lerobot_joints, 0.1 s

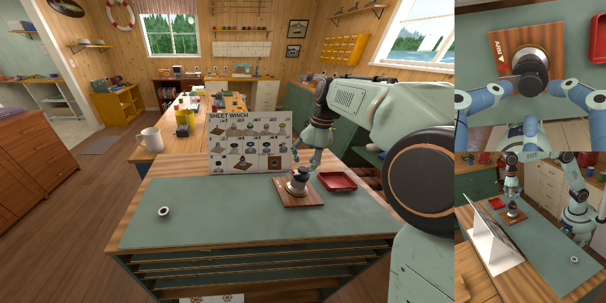R joints 13 15 70 2 84 113, 499 -104 173, 1 0 -100, -59 -81 0, 46, tips 0 -31 147, 27 15 147, -27 16 147. Torso joints 155. Base. Head -2 34. Camera 70 207 523, 82 -3 -57, -4 -100 0
{"j1.pos": 12.6, "j2.pos": 14.7, "j3.pos": 70.1, "j4.pos": 2.4, "j5.pos": 83.7, "j6.pos": 113.4, "grip.pos": 32, "thumb_x.pos": 0.0, "thumb_y.pos": -31.1, "thumb_z.pos": 146.6, "index_x.pos": 26.8, "index_y.pos": 14.9, "index_z.pos": 146.5, "middle_x.pos": -27.0, "middle_y.pos": 15.6, "middle_z.pos": 146.6, "t1.pos": 155.0, "forward.pos": 0.0, "left.pos": 0.0, "turn_left.pos": 0.0, "pan.pos": -2.3, "tilt.pos": 34.5}

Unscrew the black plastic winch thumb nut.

{"j1.pos": 12.5, "j2.pos": 14.7, "j3.pos": 72.3, "j4.pos": 2.4, "j5.pos": 81.4, "j6.pos": 113.3, "grip.pos": 32, "thumb_x.pos": 0.0, "thumb_y.pos": -30.9, "thumb_z.pos": 146.2, "index_x.pos": 27.2, "index_y.pos": 15.1, "index_z.pos": 146.6, "middle_x.pos": -26.8, "middle_y.pos": 15.0, "middle_z.pos": 146.7, "t1.pos": 155.0, "forward.pos": 0.0, "left.pos": 0.0, "turn_left.pos": 0.0, "pan.pos": -2.3, "tilt.pos": 34.5}
